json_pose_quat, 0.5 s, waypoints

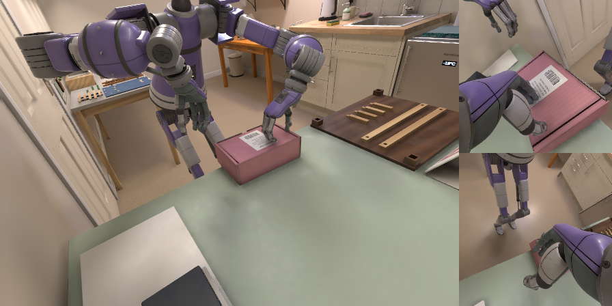R 412 -246 972, 16 -30 -94, -44 83 -34, 51, tips 15 13 124, 21 80 125, 4 80 126, -13 80 122. L 520 -1 879, 2 6 -100, 30 95 6, 47, tips 15 -16 124, 21 -78 125, 4 -78 126, -12 -78 121. Base. Camera 949 -505 1261, -68 48 -56, 64 75 -14
{"right": {"position": [0.412, -0.246, 0.972], "rotation": [0.043, -0.236, 0.956, -0.169], "gripper": 0.051, "thumb": [0.015, 0.013, 0.124], "index": [0.021, 0.080, 0.125], "middle": [0.004, 0.080, 0.126], "ring": [-0.013, 0.080, 0.122]}, "left": {"position": [0.520, -0.001, 0.879], "rotation": [0.005, 0.151, 0.988, 0.032], "gripper": 0.047, "thumb": [0.015, -0.016, 0.124], "index": [0.021, -0.078, 0.125], "middle": [0.004, -0.078, 0.126], "ring": [-0.012, -0.078, 0.121]}, "base": [0.000, 0.000, 0.000]}

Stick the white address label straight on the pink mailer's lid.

{"right": {"position": [0.412, -0.247, 0.972], "rotation": [0.042, -0.238, 0.955, -0.171], "thumb": [0.015, 0.014, 0.124], "index": [0.021, 0.080, 0.126], "ring": [-0.013, 0.081, 0.122]}, "left": {"rotation": [0.005, 0.151, 0.988, 0.029], "gripper": 0.048}}
